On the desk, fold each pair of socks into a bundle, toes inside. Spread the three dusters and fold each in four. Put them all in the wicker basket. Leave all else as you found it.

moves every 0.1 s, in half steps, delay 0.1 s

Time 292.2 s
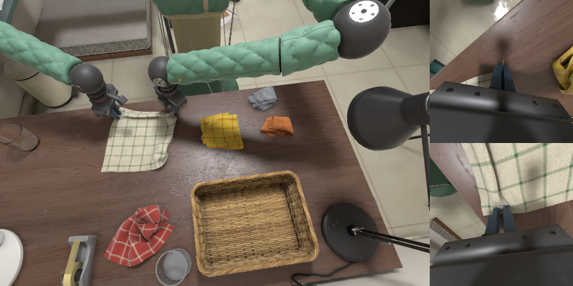C566 R405688363500600500491500400018e298590415 L462686367500600500577500436003e580589361

R503498510500500500508
R503498510
R501500510500500500506
R501498510
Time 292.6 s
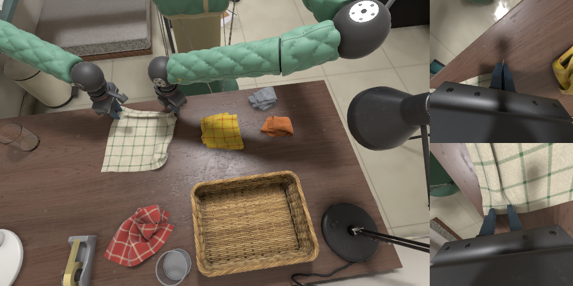C566 R405688365500600500491500400032e298590415 L462686367500600500577500436003e580589361

R503498510500500500505
R503500510
hold
hold
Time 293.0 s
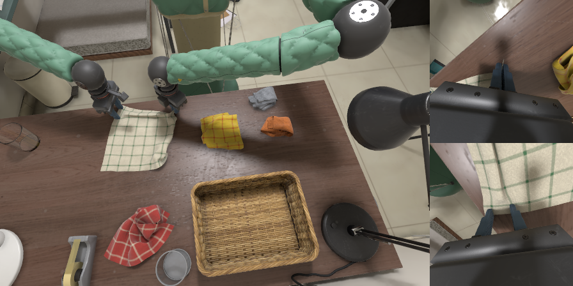C566 R405688366500600500491500400036e298590416 L462686367500600500577500436003e580589361

R502498504
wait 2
R500484502
R498466502
R498454500500504500500
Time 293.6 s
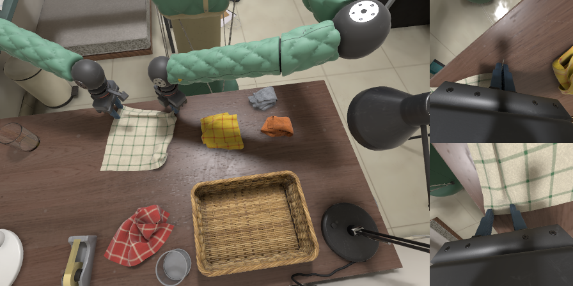C566 R405686366500600500491500400037e297589417 L462686367500600500577500436003e580589361

R503448492500512500500
R511448473500520500500
R517450454500526500497e520482464
R523460442500530502500e526480451
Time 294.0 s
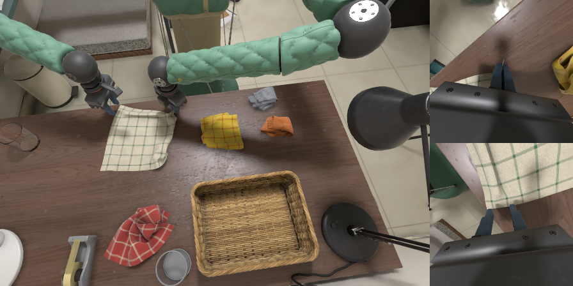C566 R406676362501600500481500402037e298586415 L462686367500600500577500436003e581589361

R527470439500532502500e533486443
R531478441500534500500e535494444
R533480443498534500500e532494447
R538484446498536500500e539494442
